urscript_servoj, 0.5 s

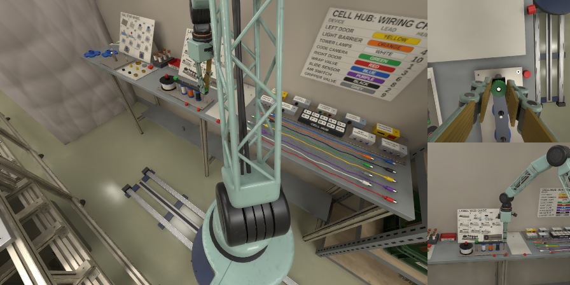R joints 43 28 110 0 43 149, 537 -472 115, 0 0 -100, 20 98 0, 27. Torso joints 48. Base. Camera 25 148 612, 37 -51 -77, -81 -59 0
servoj([0.7498, 0.4844, 1.9152, 0.0001, 0.7451, 2.5945])
rq_move(216)
set_torso([0.048])
set_base([0.000, 0.000, 0.0000])

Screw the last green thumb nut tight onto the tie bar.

servoj([0.7501, 0.4830, 1.9186, 0.0013, 0.7390, 2.8927])
rq_move(255)
set_base([0.000, 0.000, -0.0001])
